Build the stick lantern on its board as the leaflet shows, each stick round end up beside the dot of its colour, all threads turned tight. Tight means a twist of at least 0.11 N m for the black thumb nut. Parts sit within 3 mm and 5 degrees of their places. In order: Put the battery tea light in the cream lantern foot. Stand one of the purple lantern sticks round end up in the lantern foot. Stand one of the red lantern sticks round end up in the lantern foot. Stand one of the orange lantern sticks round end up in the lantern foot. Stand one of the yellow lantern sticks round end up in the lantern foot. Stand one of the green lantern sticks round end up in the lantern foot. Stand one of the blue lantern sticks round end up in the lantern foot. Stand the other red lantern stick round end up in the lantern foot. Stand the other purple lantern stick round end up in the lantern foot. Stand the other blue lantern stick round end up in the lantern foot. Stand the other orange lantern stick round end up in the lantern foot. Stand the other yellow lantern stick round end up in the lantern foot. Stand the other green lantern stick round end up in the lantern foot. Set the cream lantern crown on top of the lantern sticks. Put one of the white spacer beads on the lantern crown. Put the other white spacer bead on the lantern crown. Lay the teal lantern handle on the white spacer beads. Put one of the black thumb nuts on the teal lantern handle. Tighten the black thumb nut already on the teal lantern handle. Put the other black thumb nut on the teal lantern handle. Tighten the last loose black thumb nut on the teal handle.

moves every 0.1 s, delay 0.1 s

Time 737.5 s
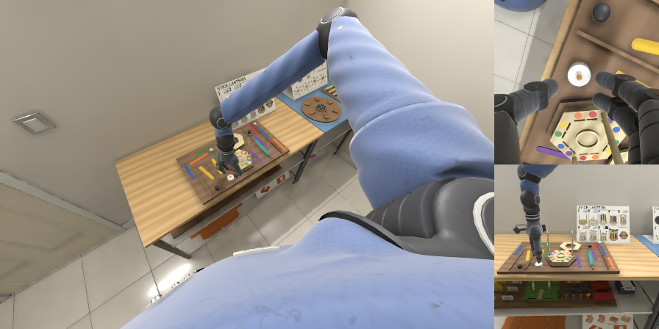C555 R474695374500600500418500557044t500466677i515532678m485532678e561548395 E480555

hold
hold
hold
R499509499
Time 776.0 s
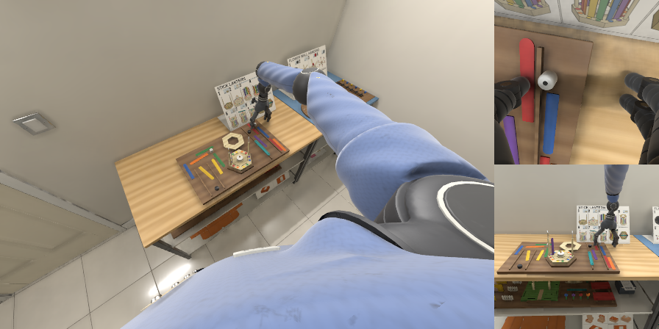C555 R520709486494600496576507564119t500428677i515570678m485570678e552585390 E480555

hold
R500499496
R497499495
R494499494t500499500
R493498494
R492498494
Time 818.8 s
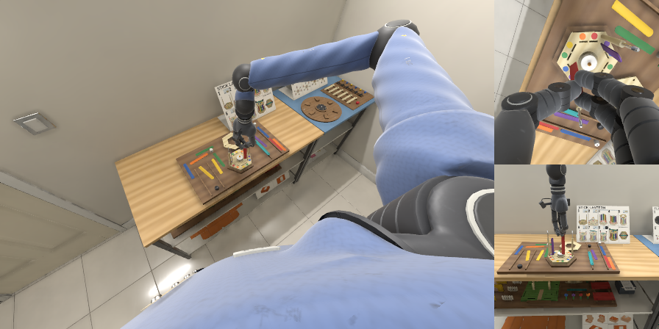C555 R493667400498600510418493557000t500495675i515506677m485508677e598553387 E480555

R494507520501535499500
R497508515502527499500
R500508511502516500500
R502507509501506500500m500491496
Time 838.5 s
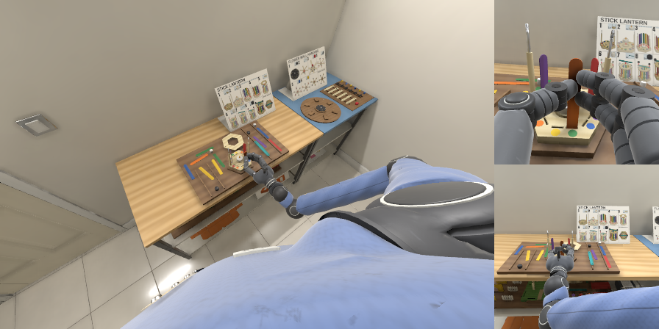C555 R499690394443500582582500557000t500490677i515509678m485509678e637629330 E480555

R500504499e497501502
R499502499
hold
hold
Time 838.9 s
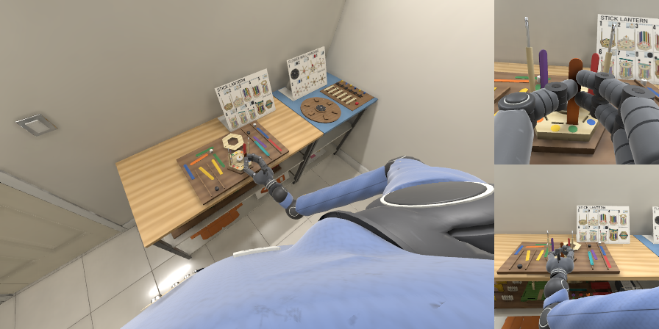C555 R499691394443500582582500557000t500490677i515509678m485509678e636630330 E480555

hold
Rt500506497i500496498m500496498
Rt500500499i500501500m500501499
Rt500493500i500506500m500507500
Rt500492500i500508500m500508500
Rt500492501
hold
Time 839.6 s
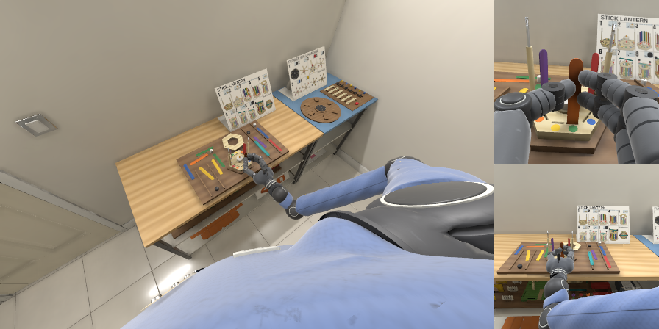C555 R499691394443500582582500557005t500485676i515513678m485513678e636630330 E480555

hold
hold
R502496496
R505492492
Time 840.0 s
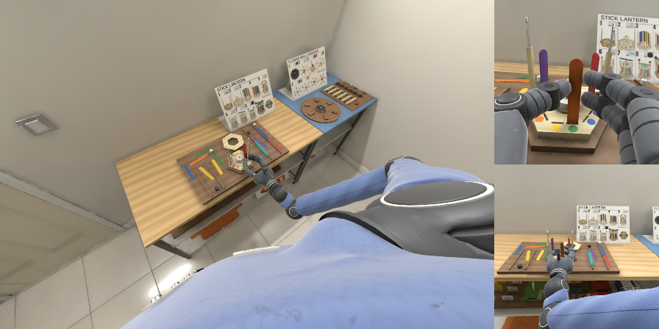C555 R499691393443500582582500557013t500481677i515517678m485517678e636630330 E480555

R505489492501493495500
R503487496503482487500
R502487500504475482500
R501489501504474481500e532431514
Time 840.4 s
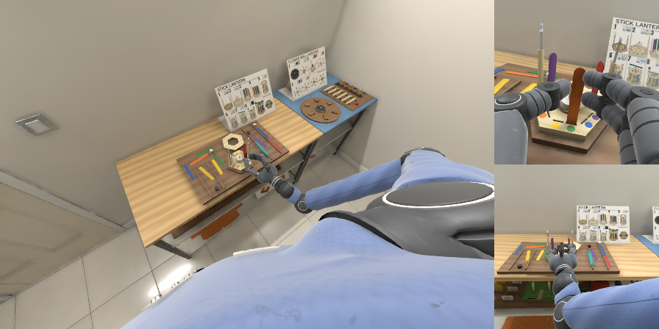C555 R501687391431506572571489570013t500481677i515517678m485517678e644620332 E480555

R501491502505474481500
R500491503506474480500
R499490502507474479500
R499490502508474479500
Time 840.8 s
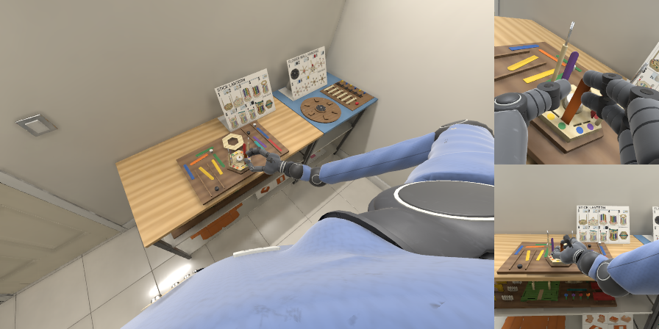C555 R500684392413523544535466587013t500481677i515517678m485517678e654595336 E480555

R499490503508475478500
R498490504509475478500
R497490503509476477500
R497490503510477477500
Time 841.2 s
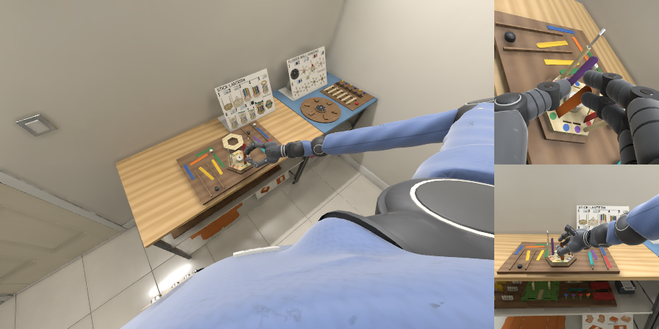C555 R499681392413547518490450586013t500481677i515517678m485517678e657580340 E480555

R496489503511476476500
R495489503512476474500
R493489503513476473500
R493489503513476472500e454475547
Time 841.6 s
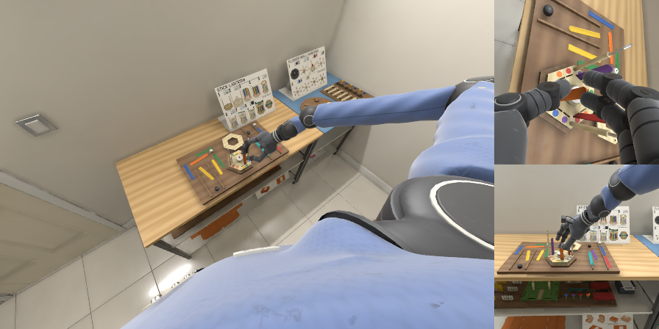C555 R498678393432573502446447566013t500481677i515517678m485516678e650571350 E480555

R493489503513477470500
R493490503513478469500
R493491501512481471500
R493491501511484473500e429475543
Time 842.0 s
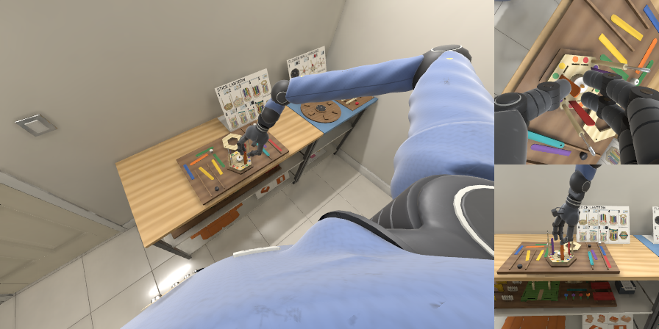C555 R496675394466594501411468533013t500481677i515517678m485517678e629561370 E480555

R494497501509487477500e433480536
R495509501506491484500e450493523
R498517500504496491500e471506512
R499514500e485507505
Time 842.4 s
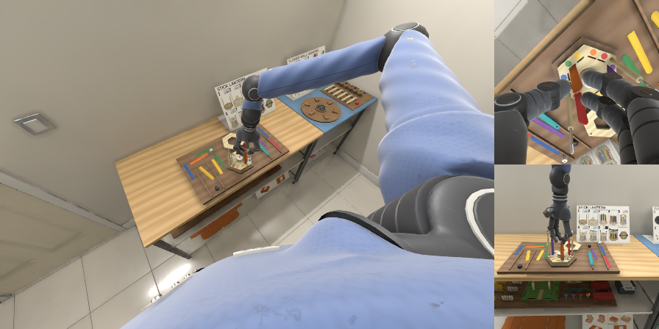C555 R495677394492599508402491515013t500481677i515517678m485517678e605555384 E480555

R500511498e494507502
R499502499
hold
hold
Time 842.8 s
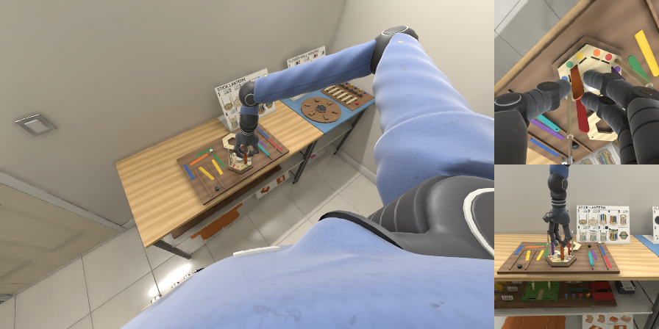C555 R495681394493599509401492515013t500481677i515517678m485517678e600556385 E480555

Rt500506500i500496500m500495500
hold
Ri500496500m500495500
Rt500506500i500496500m500495500
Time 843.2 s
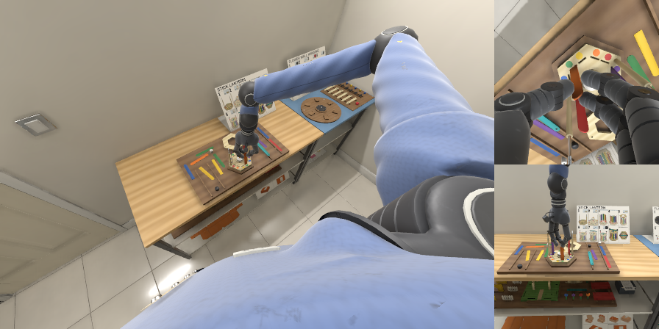C555 R495681394494599509401492515005t500486677i515514678m485513678e600556386 E480555

Rt500505500i500496500m500495500
Ri500496500m500495500
R499495498i500496500
R499488499t500503499i500499500m500499499
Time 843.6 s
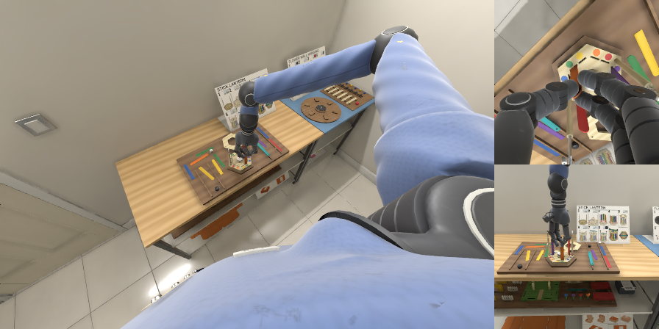C555 R495681394494599509401492515000t500491677i515510678m485508678e600556386 E480555

R498479500500504500500t500507497i500497499m500496498
R496469503499515499500t500511495i500495497m500493497
R492466510499526499500t500510495i500494497m500491496
R486474519499535499500t500509496i500494497m500490496
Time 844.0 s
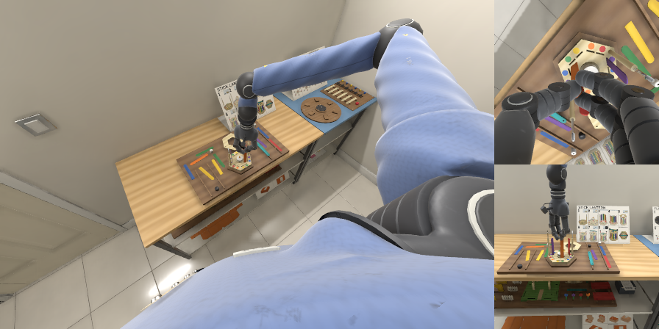C555 R494671396495599509405492530000t500495676i515507677m485508678e600552386 E480555

R482486526499540500500
R481496530500542500500
R485504528501539499500
R490512520502532499500
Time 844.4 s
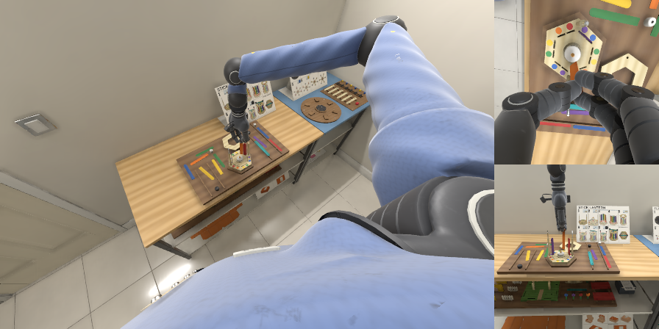C555 R487666408500600509439493579000t500495676i515507676m485507678e591551389 E480555

R495516513502523500500e480488506
R500516507502512500500e488484503
R501510503e496499501
hold
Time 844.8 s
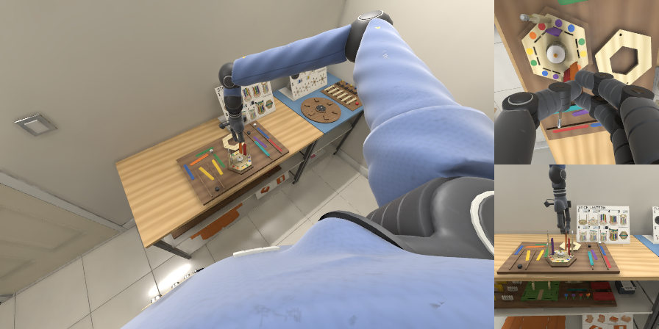C555 R486674413504599510464492593000t500495676i515507676m485507678e582549391 E480555

hold
hold
hold
R499499499
hold
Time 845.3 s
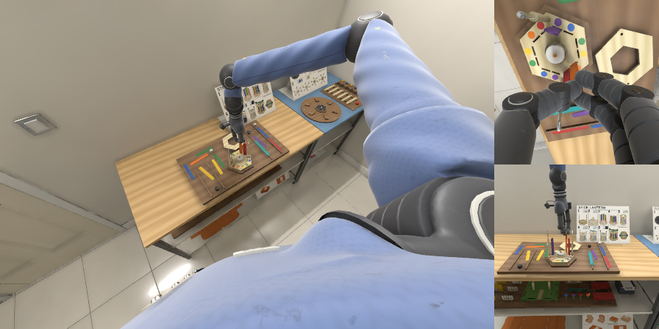C555 R486674414504599510463492593000t500495676i515507676m485507678e582550391 E480555

R499499499
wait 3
R500499499500496499500
R500500500501492498500
R500502500
